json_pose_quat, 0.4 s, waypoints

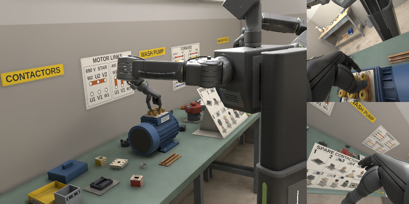R 384 -264 432, 0 0 -100, 100 0 0, 81, tips 13 -10 103, 18 89 104, 3 90 105, -11 90 102, -24 88 86. L 480 213 210, 0 0 -100, 56 83 0, 13, tips 15 -22 104, 14 -58 106, 5 -37 53, -8 -35 48, -18 -35 43. Base. Camera -792 933 599, 85 -48 -23, -50 -86 -7
{"right": {"position": [0.384, -0.264, 0.432], "rotation": [0.001, -0.707, -0.707, 0.001], "gripper": 0.081, "thumb": [0.013, -0.010, 0.103], "index": [0.018, 0.089, 0.104], "middle": [0.003, 0.090, 0.105], "ring": [-0.011, 0.090, 0.102], "little": [-0.024, 0.088, 0.086]}, "left": {"position": [0.480, 0.213, 0.210], "rotation": [0.002, 0.296, 0.955, 0.000], "gripper": 0.013, "thumb": [0.015, -0.022, 0.104], "index": [0.014, -0.058, 0.106], "middle": [0.005, -0.037, 0.053], "ring": [-0.008, -0.035, 0.048], "little": [-0.018, -0.035, 0.043]}, "base": [0.000, 0.000, 0.000]}

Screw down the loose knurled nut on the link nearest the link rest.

{"left": {"position": [0.480, 0.213, 0.222], "gripper": 0.016, "thumb": [0.013, -0.020, 0.105], "index": [0.013, -0.060, 0.105], "middle": [0.005, -0.037, 0.062], "ring": [-0.008, -0.034, 0.054], "little": [-0.017, -0.032, 0.048]}}
